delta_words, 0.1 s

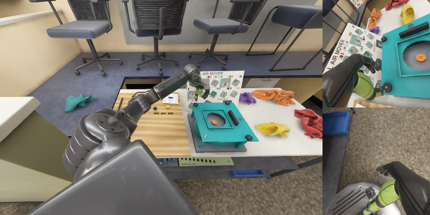R 260 924 -204, -32 69 64, 83 53 -15, 96, tips 15 -12 123, 21 106 124, 4 106 125, -13 107 122, -28 104 102. L 247 464 521, 1 100 0, -90 1 -44, 44, tips 15 -17 124, 24 -76 125, 7 -76 125, -10 -40 66, -21 -39 59. Base. Head 50 47. Camera 1425, 0 73 69, 100 0 0

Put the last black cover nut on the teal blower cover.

R right 1 tipaway 0t500500500i500500500m500500500r500500500l500500500 L left 3 down 2 away 1 ccw 1 close 1t500500500i500501500m500500500r500500500l500500500 B500500500
